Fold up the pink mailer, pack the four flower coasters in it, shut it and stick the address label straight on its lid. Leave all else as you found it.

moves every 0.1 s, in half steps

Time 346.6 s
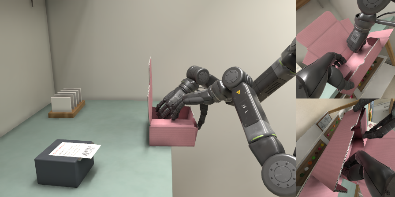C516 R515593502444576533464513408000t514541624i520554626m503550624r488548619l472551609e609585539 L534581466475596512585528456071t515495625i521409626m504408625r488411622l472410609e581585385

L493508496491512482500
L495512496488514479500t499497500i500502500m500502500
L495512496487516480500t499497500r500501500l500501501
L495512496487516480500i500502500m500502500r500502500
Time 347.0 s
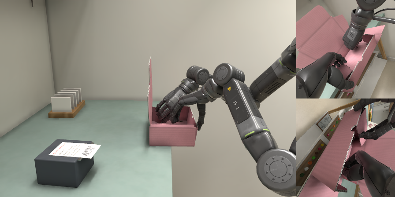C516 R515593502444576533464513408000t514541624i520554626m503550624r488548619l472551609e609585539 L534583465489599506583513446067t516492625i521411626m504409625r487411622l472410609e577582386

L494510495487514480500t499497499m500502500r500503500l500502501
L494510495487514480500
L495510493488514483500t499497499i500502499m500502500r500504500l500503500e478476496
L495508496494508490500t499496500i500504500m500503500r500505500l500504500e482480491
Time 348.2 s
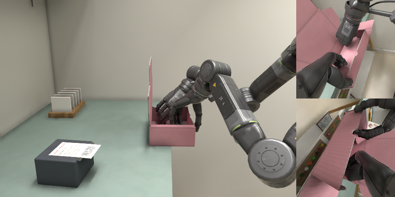C516 R515593502444576533464513408000t514541624i520554626m503550624r488548619l472551609e609585539 L534585464503600497577496436049t516484625i521421626m504419625r488420622l472421609e572577386

Lt500493499m500504500r500507500l500503500
Lt500495500l500503500
Lt499496500r499506500
Lt499498500l500502500
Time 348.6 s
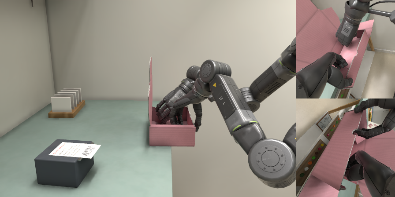C516 R515593502444576533464513408000t514541624i520554626m503550624r488548619l472551609e609585539 L534585464503600497577496436044t516483625i521424626m504423625r488423622l472424609e572577386

L496502498i500499500m500499500r499504499l500500501
L499502493t499503500i500495500m500495500r500498500l500495501
L503502488498500499500t499509500i500490500m500490500r500492500l500489501
L504502487t499512500i500489500m500489500r500488500l501488499
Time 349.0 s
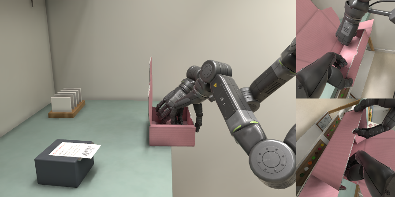C516 R515593502444576533464513408000t514541624i520554626m503550624r488548619l472551609e609585539 L535585463503600497576495436052t515486625i521419626m504419625r488421622l472419610e572577385

L504502487
L503502486501502498500r499491499l500495498
L503502486501506498500t500503500i500497500m500497500r499493499l499493498
L499502484500518500500t500502500r499494499l499496499
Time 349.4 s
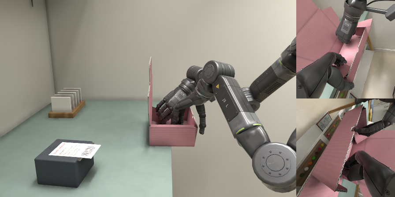C516 R515593502444576533464513408000t514541624i520554626m503550624r488548619l472551609e609585539 L536585460503600497575495434069t515495625i521411626m504411625r488408621l473412610e573578382

L497502483500530500500r499497500l499496499
L495502482499536497500l499497499
L493502483499538497500i500499500m500501500r499503501l500498499
L490502484500538500500t501494500i500502500m500503500r500502501l500502500
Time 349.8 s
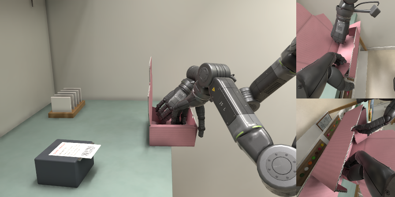C516 R515593502444576533464513408000t514541624i520554626m503550624r488548619l472551609e609585539 L536585456503600496556495417073t515497625i521410626m504408625r487404621l472408608e573576376

L487502485500536500500t501493500r500502501l500505501
L484500488501536498500
L481502489499536497500t500504500i500499500m500501500r500504500l500498500
L481502489500536500500m499501500r500504500
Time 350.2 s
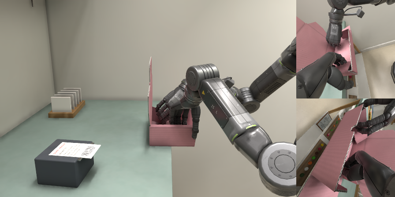C516 R515593502444576533464513408000t514541624i520554626m503550624r488548619l472551609e609585539 L533585453502600495531495405066t515491625i521411626m505409625r488407622l472411609e571572373

L481502489500538500500m499501500
L480502490498536499500m499502500r500502500l500499500
L479502492498534499500t500497499i500503499m500501500r500499500l500504501
L479502497500526500500t500491500i500499500l500505501
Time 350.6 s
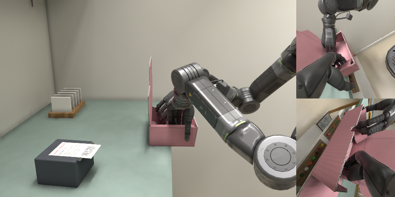C516 R515593502444576533464513408000t514541624i520554626m503550624r488548619l472551609e609585539 L529586451500600495504495400072t515496625i521409625m504408625r488409622l473410609e568569374

L484502501501516498500t500494500i500503500m500502500r500501500l500502500
L487502505499508497500r500501500
L487502509497502496500t500496500i500507500m500505500l499499499
L488502510m500505500l499500499
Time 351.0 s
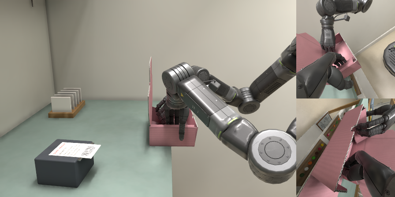C516 R515593502444576533464513408000t514541624i520554626m503550624r488548619l472551609e609585539 L527586452501600495496495400065t515490625i521410625m504409625r488409622l474416610e566567377

L490502511499500497500t500496500i500506500m500505500l499500499
L489502508499500497500t500496500i500506500m500505500l499500498
L490502506500500496500t500496499i500506500m500505500l499500498
L490504506t500496499i500505500l499502498
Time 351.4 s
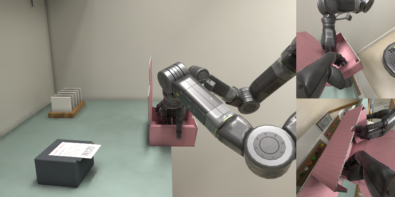C516 R515593502444576533464513408000t514541624i520554626m503550624r488548619l472551609e609585539 L525586454504600495495495400053t515484624i521417625m504416625r488409622l473419610e565566379

L489504504499498497500t500496500i500505500m500504500l499502499
L491504505499498497500t500496500i500505500m500504500l499503500
L491506505500500496500i499505500m500504500l500503500
L492506503t500497500i499505500m500505500l500503500
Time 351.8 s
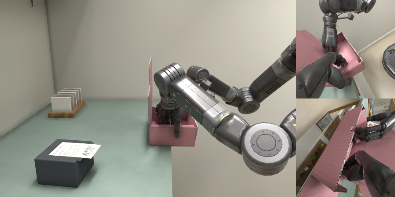C516 R515593502444576533464513408000t514541624i520554626m503550624r488548619l472551609e609585539 L523587455506600495495495400044t515480624i521421625m504420625r488409622l472422609e564565381

L492504503499500497500t500497500i499505500m500504500l500503500
L490504502499498497500t500497500m500504500l500503500
L490506502499498497500t500496500i500504500m500504500l500503500
L491506500497500496500t500496499i500504499m500504499l500503500
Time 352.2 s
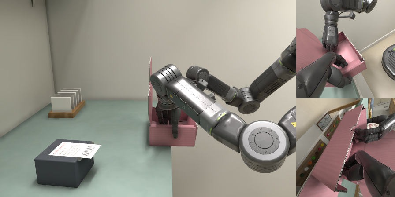C516 R515593502444576533464513408000t514541624i520554626m503550624r488548619l472551609e609585539 L522587456509599495496495400037t516476624i521425625m504423625r488409622l473426609e563565382

L492506498497500496500i500504499m500504499l500503500
L493506496497500496500t500497499i500504499m500504499l500503500
L493506496497500496500m500503500
L493506496497500496500i500503500
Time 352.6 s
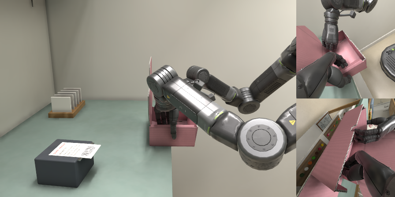C516 R515593502444576533464513408000t514541624i520554626m503550624r488548619l472551609e609585539 L521588455511599493495493400031t516473623i521428625m505426625r488409622l473429609e562564384

L493506496497500496500
L495506497497500496500m500502500l500501500
L495506497t500499500i500503500
L495504497498500499500l500501500
